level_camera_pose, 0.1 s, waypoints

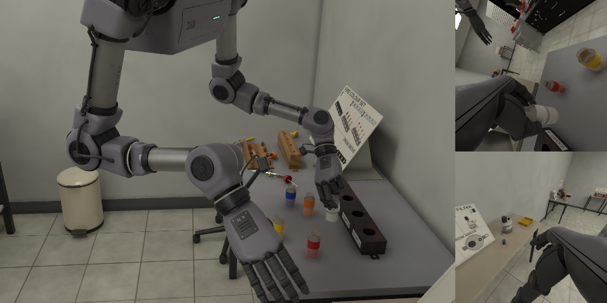R 106 509 620, 45 88 13, 27 0 -96, 96, tips 15 -12 123, 26 105 124, 5 106 125, -16 106 122, -40 102 103. L 321 680 1137, 41 89 -18, 39 1 92, 29, tips 15 -24 124, 22 -69 125, 5 -67 126, -12 -42 56, -28 -39 51. Base. Camera 826, 1 42 91, 100 -1 0
R527627405545588513527500404096t500500500i500500500m500500500r500500500l500500500 L580670534541589482539501592029t500500500i500500500m500500500r500500500l500500500 B500500500

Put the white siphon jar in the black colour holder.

R526627405 L604672532543589486529501596015t501489498i500505499m500506498r500501500l500500501
